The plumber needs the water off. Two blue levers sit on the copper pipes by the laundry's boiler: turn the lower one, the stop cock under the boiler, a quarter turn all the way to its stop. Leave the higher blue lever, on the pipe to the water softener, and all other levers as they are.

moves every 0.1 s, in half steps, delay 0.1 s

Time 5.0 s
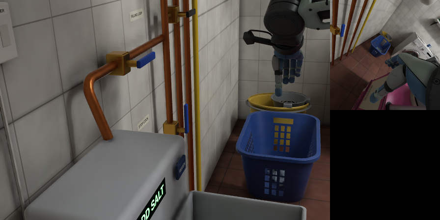C519 R566565476500600500533500595081t513490603i518589604m503590605r489590602l476588586e647506392

hold
R500498500t506503501i500503499m500501500
Rt531522501i501508497m500508499r500503499
Rt548548489i503520488m500521494r499511496l498504498
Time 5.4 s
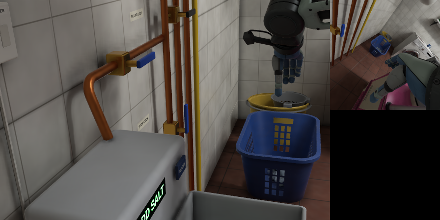C519 R566565476500600500533500595081t514490604i518590604m503590605r489590602l476588586e646506392

Rt541569472i504526481m500528489r497523487l495508494
Rt508573461i504523481m500524486r496525483l492513489
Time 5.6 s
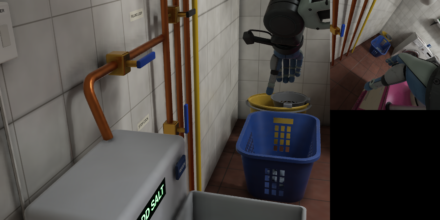C519 R566565476500600500533500595076t544510604i519597601m503600604r489594601l476589585e646506392

Rt488551470i502513487m500517487l492512488
Rt483526484i501504496m501508493r499508493l495506494
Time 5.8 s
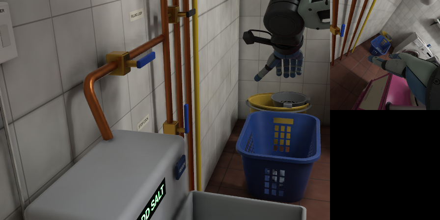C519 R566565476500600500533500595044t566559580i521613589m503619595r487612591l472595581e646506392

Rt490509495i501502498m501501499r500503497l498502498
Rt495499504i501495504m500474516r500492507l499499501
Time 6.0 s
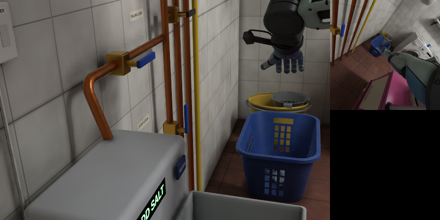C519 R566565476500600500533500595027t553582565i522617586m503626588r485619584l468600575e646506392

Rt493491511i502486511m500429511r503451518l502477512
Rt486485513i502479514m501414474r505418495l510443506
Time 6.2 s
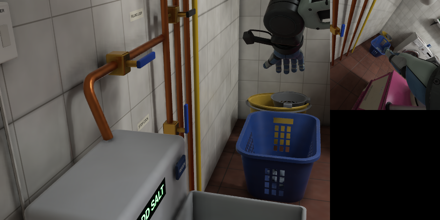C519 R566565476500600500533500595021t549584565i523616587m504619594r486618585l467600575e646506392

Rt482486509m501440452r505427459l514435476
Rt485490504i500491505r502464450l509459459
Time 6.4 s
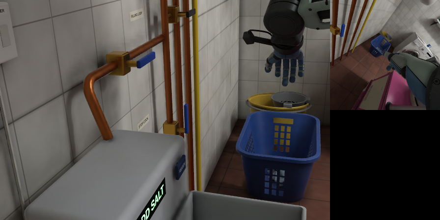C519 R566565476500600500533500595000t542576575i524604596m504554597r489568600l472572588e646506392

Rt493495502i500495502l506488469
Rt498498500m500500494
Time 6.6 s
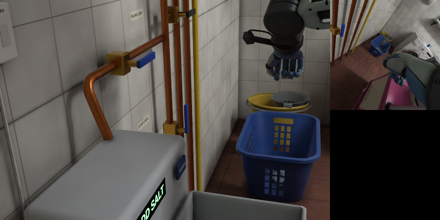C519 R566565476500600500533500594000t530569579i525596601m505533561r491531560l480531560e646506392

Rt500498501i500498501m500501496r500500497l501501496
R500500500t500498500l500501497
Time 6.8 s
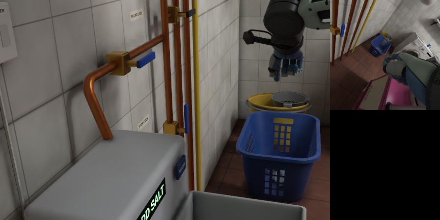C519 R566565476500600500533500595000t528567579i524593601m505533557r491532551l481531549e646506392

R499500503501500502500
R493504509503500507500
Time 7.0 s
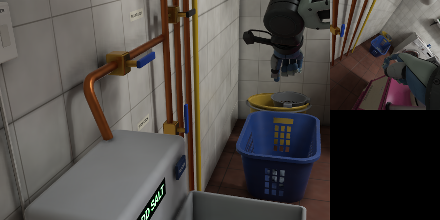C519 R566565476500600500533500595000t528566579i524593602m505534554r491532550l481532547e646506392

R481510518506500515500
R468520529510498522500
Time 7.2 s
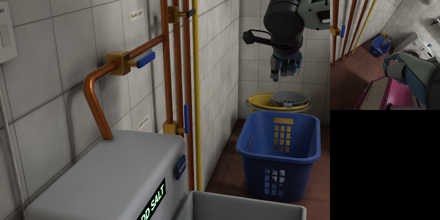C519 R565565477497600501533500595000t528565579i524593602m505534554r491531549l481532546e646506392

R458530542513498529500
R452540548516498537500
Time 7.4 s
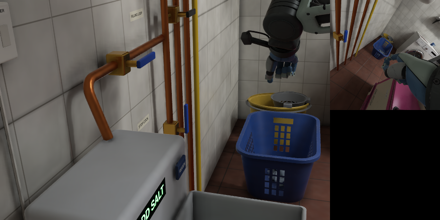C519 R561567480490599505532499595000t528565579i524593602m505534554r491531549l481532546e645508391

R449548551517498539500
R447554552515498539500
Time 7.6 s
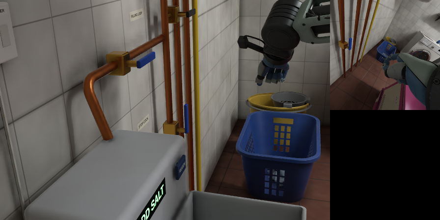C519 R556571486477597510532497595000t528565579i524593602m505534554r491531549l481532546e642513390

R447558552515498539500
R447562552518498540500
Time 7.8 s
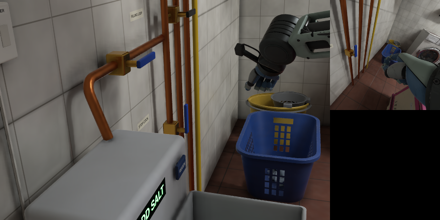C519 R549577492463592515531497595000t528565579i524593602m505534554r491531549l481532546e637518390

R447566552518500540500
R448568554518500540500
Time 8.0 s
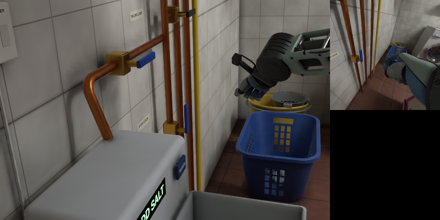C519 R543583498450584521531495595000t528565579i524593602m505534554r491531549l481532546e632525389

R449568551517498539500
R452566548514498536500
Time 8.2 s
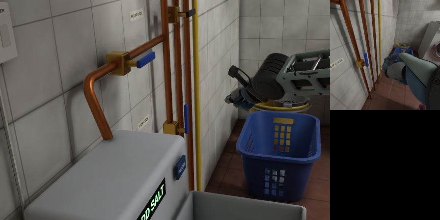C519 R537590504439575526532493594000t528565579i524593602m505534554r491531549l481532546e627534390

R458558542512498532500
R468546534512498525500
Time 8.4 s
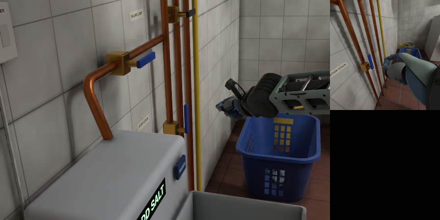C519 R531597509429565529532493594000t528565579i524593602m505534554r491531549l481532546e621542392

R479532523509500518500
R488520513504500511500
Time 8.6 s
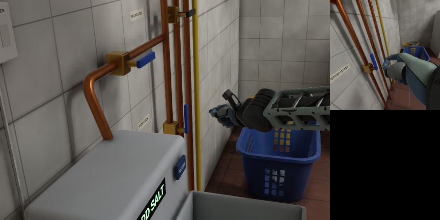C519 R527602513423556531532491594000t528565579i524593602m505534554r491531549l481532546e617550394

R493508505
R498502501
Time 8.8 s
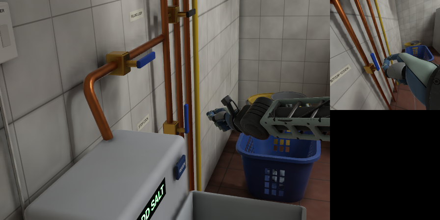C519 R525605515421552532533491594000t528565579i524593602m505534554r491531549l481532546e615555394

R500500500
hold
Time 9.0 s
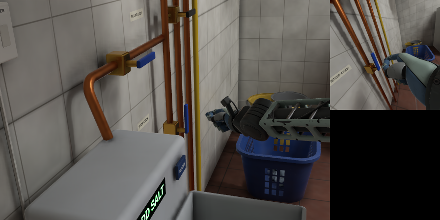C519 R525605515421552532533491594000t528565579i524593602m505534554r491531549l481532546e615555395

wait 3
R502496499
hold
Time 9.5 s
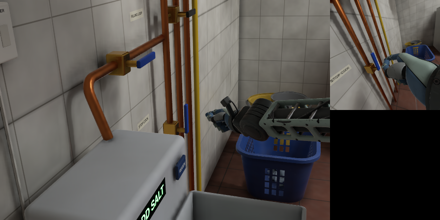C519 R525605515421552532533491594000t528565579i524593602m505534554r491531549l481532546e615555395

hold
R500498500
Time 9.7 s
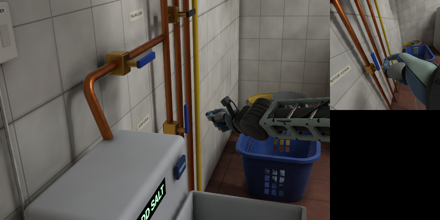C519 R525605515421552532533491594000t528565579i524593602m505534554r491531549l481532546e615555395

R491498504501500502500
R478500510
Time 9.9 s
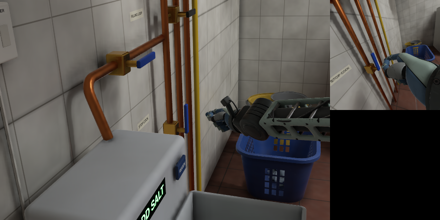C519 R525605515421552532533491594000t528565579i524593602m505534554r491531549l481532546e615555395

R464500518
R453500522
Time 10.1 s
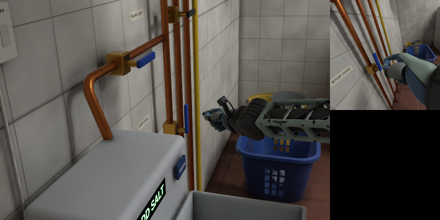C519 R522605517420551532533491594000t528565579i524593602m505534554r491531549l481532546e614557396

R450500526e469520537
R450500526e469508542
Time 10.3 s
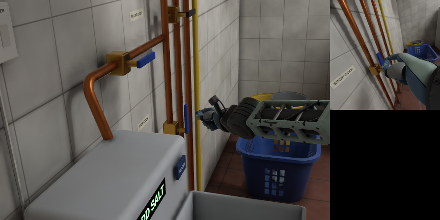C519 R516605519420551532533491594000t528565579i524593602m505534554r491531549l481532546e611560399

R458500525e473500540
R468502523e477498535
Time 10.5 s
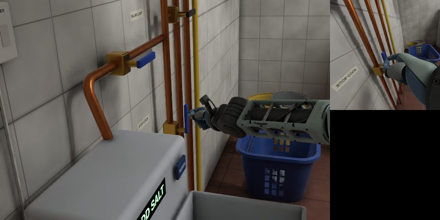C519 R511605522421551532533491594000t528565579i524593602m505534554r491531549l481532546e607561403

R480502520e482498526
R493502520
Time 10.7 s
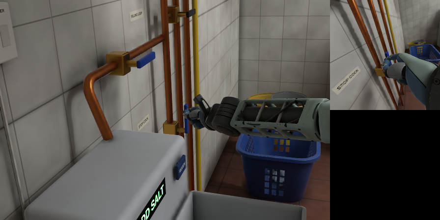C519 R507606525421551532533491594000t528565579i524593602m505534554r491531549l481532546e605561407

R504500522
R509498522
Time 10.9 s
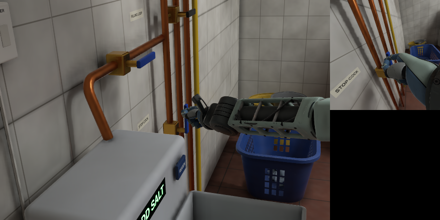C519 R507606527420551532533491594000t528565579i524593602m505534554r491531549l481532546e603561409

R509498524
R512500532498502501500i500502499
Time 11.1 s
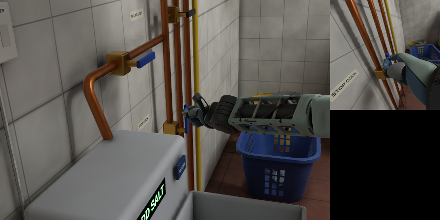C519 R508606529420551532532491594000t528565579i524589603m505534554r491531549l481532546e603560411

R514504536
R514508536497502499500
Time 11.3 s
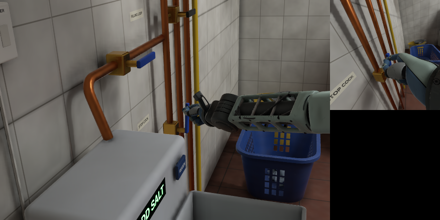C519 R509606533421551533533492594000t528565579i525587604m505534554r491531549l481532546e602558413

R511512534497502499500i499505498
R511516534497504499500i498506498
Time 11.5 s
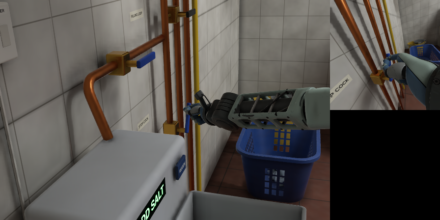C519 R510607536421552533534492594000t528565579i525587604m505534554r491531549l481532546e600557415

R511520528i498507498
R512524525497502499500i498507497
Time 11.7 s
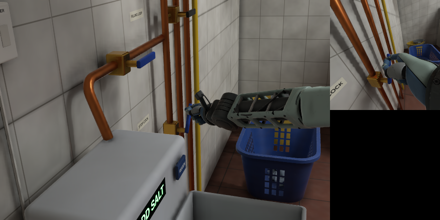C519 R511609540422552533535492593000t528565579i525589603m505534554r491531549l481532546e599557418

R511526524i497507497
R510526520498504501500i497507497
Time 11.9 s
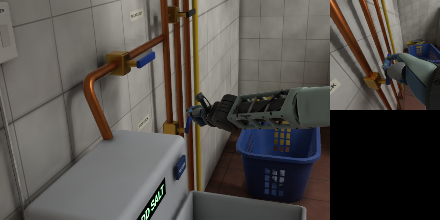C519 R511612542422553533535493593000t528565579i525590602m505534554r491531549l481532546e598557420

R508528516496504500500i497506498
R507526512
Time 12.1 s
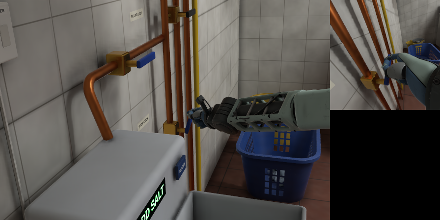C519 R512615544422553534536493593000t528565579i525592602m505534554r491531549l481532546e597559422

R507522506i496505498
R505518502498504501500
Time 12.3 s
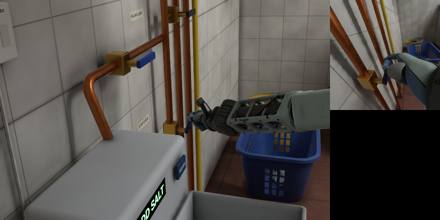C519 R512618545422553533536494593000t528565579i525593601m505534554r491531549l481532546e596559423

R503514503
R504512500i495503499
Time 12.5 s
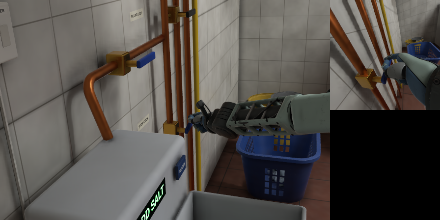C519 R512619546423553534537494593000t528565579i526594601m505534554r491531549l481532546e596561423

R504506500
hold
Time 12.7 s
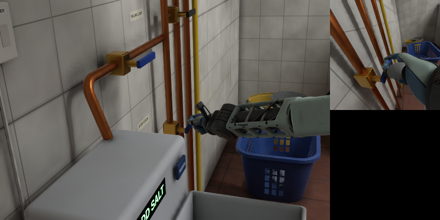C519 R512620546423553534537494593000t528565579i525595601m505534554r491531549l481532546e596563423

Ri495501500
Ri495500500
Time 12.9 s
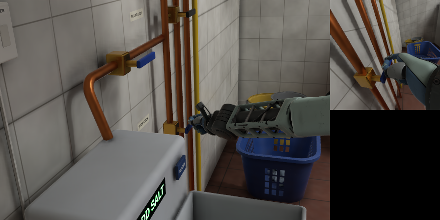C519 R512620546423553534537494593000t528565579i524595601m505534554r491531549l481532546e596563424

Ri496499501
R504496499
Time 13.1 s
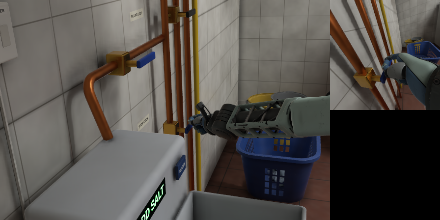C519 R512620546423553534537494593000t528565579i524595601m505534554r491531549l481532546e596563424

R507488497
R514478492i497498500
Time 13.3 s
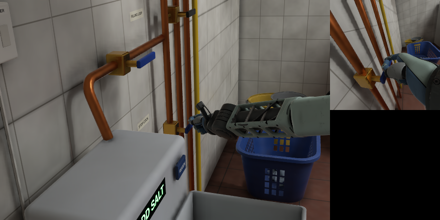C519 R513620546423554534537494593000t528565579i523595601m505534554r491531549l481532546e596563423

R522470485i499498500
R538466477i503499500
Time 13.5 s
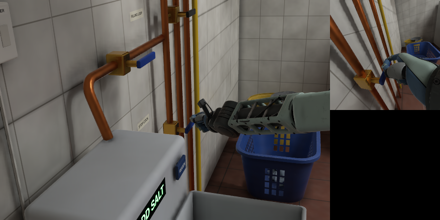C519 R514617545423553534538495593000t528565579i521593602m505534554r491531549l481532546e596560423

R554462467
R566464460
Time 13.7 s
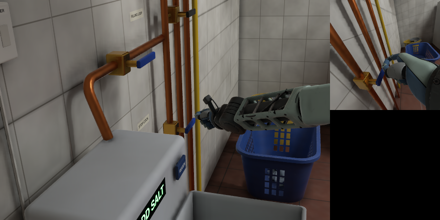C519 R519614542423553534538495593000t528565579i522593602m505534554r491531549l481532546e598555420

R571468456i501499500
R564474461499500498500
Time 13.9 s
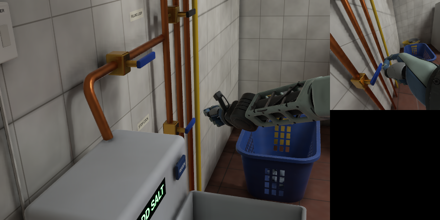C519 R527610538423553534538495593000t528565579i524593602m505534554r491531549l481532546e602549415

R552478467
R534486476
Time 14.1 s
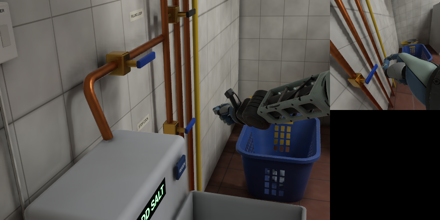C519 R533607534423554534538495593000t528565579i524592602m505534554r491531549l481532546e606543411

R518492487
R509496495
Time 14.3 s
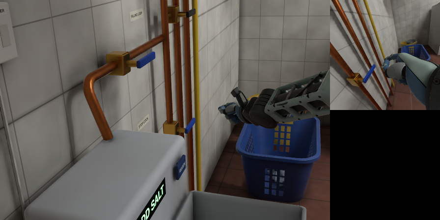C519 R536606531423554534538495593000t528565579i524592602m505534554r491531549l481532546e609540408

hold
hold
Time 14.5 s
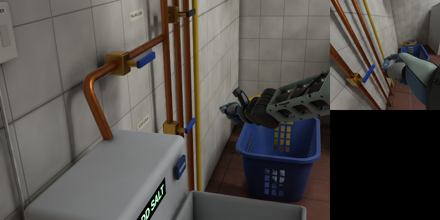C519 R537606531423554534538495593000t528565579i524592602m505534554r491531549l481532546e610539407

hold
R502498499
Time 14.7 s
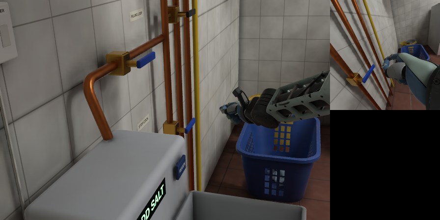C519 R537606531423554534538495592000t528565579i524592602m505534554r491531549l481532546e610539407

hold
hold
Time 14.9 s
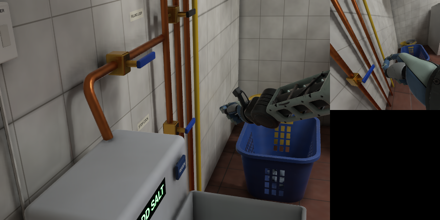C519 R537606531423554534538495592000t528565579i524592602m505534554r491531549l481532546e610539407

hold
hold
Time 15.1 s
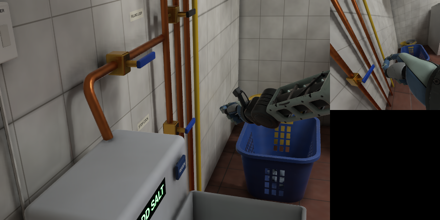C519 R537606531423554534538495592000t528565579i524592602m505534554r491531549l481532546e610539407

hold
hold
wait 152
done
